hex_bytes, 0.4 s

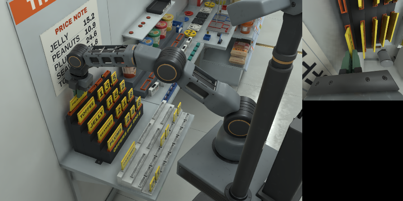R -296 795 959, -18 98 8, 90 20 -39, 5. Base. Camera 1897, 0 66 75, 100 0 0

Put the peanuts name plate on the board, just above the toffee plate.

7F67E583E800800800FFF800800800
